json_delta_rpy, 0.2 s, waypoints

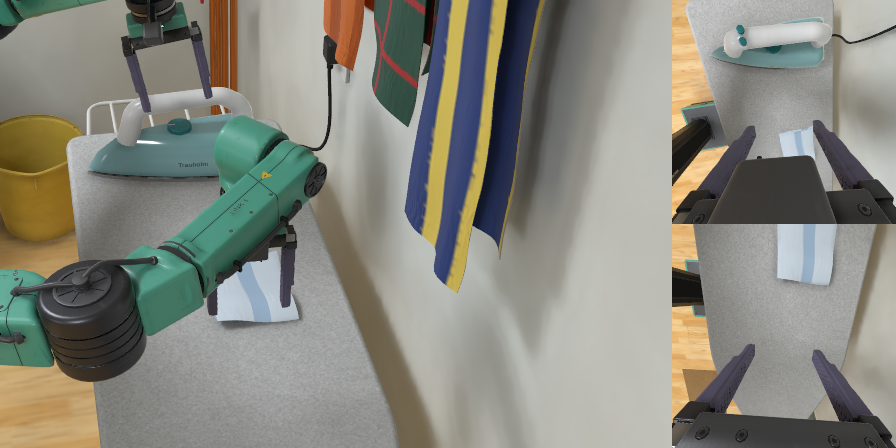R 490 -95 1033, 0 0 -100, 100 -3 0, 80. L 456 283 1103, 18 -1 -98, 98 -3 18, 80. Camera 293 -1071 1954, 23 75 -62, 97 -25 6

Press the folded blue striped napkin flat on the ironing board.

{"right": {"position": {"x": -0.1, "y": -5.0, "z": 0.7}, "rotation": {"roll": -0.3, "pitch": 0.3, "yaw": 0.0}}, "left": {"position": {"x": 0.2, "y": 0.5, "z": -0.2}}}
